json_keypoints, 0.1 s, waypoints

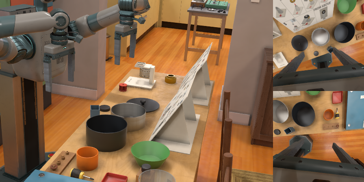R 468 -378 291, 0 0 -100, 0 -100 0, 128. L 550 -3 320, 0 0 -100, 0 -100 0, 128. Base. Camera 1372 -1499 846, -42 83 -37, 88 47 6
{"right": {"points": [467.5, -378.9, 410.6, 467.6, -304.5, 290.9, 467.7, -452.5, 290.3]}, "left": {"points": [549.8, -3.5, 439.7, 549.9, -77.2, 319.5, 549.9, 70.8, 320.0]}, "base": [0.0, 0.0, 0.000]}

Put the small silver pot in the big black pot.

{"right": {"points": [469.5, -377.9, 410.0, 469.4, -303.8, 290.1, 469.4, -451.8, 290.0]}, "left": {"points": [551.8, -2.4, 438.7, 551.7, -76.3, 318.7, 551.7, 71.7, 318.8]}, "base": [6.0, -1.9, 0.030]}
